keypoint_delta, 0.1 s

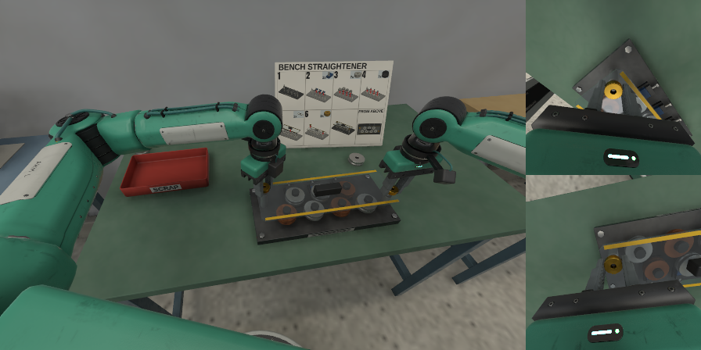R 338 432 361, 0 100 0, -98 0 -17, 29. L 3 433 368, 0 100 0, 65 0 76, 29. Camera 531, 0 72 69, 100 0 0

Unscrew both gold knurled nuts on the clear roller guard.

R500500500488501514509500485 L500500500482500504517500495
